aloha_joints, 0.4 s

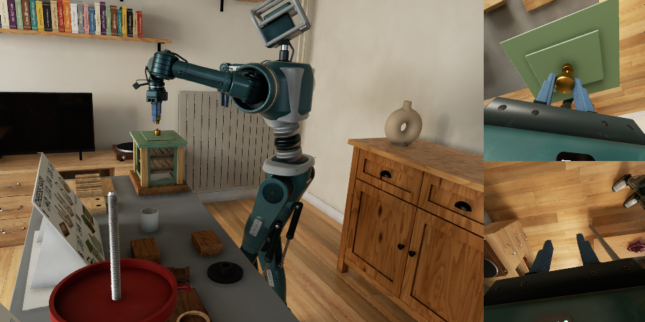R joints 102 46 -111 44 -75 87 -60, 574 -481 298, 0 0 -100, -83 56 0, 44. L joints 106 39 -106 89 103 -85 68, 510 200 307, 0 0 -100, 34 -94 0, 32. Torso joints 479. Base. Camera -564 1466 593, 44 -86 -27, -88 -47 6
[1.851, 0.678, -1.849, 1.552, 1.792, -1.480, 1.182, 0.30, 1.782, 0.805, -1.945, 0.767, -1.312, 1.521, -1.045, 0.40, 0.479, 0.000, 0.000, 0.000]

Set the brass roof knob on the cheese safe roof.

[1.851, 0.658, -1.843, 1.543, 1.791, -1.477, 1.220, 0.00, 1.782, 0.805, -1.945, 0.765, -1.311, 1.521, -1.047, 0.40, 0.479, 0.000, 0.000, 0.000]
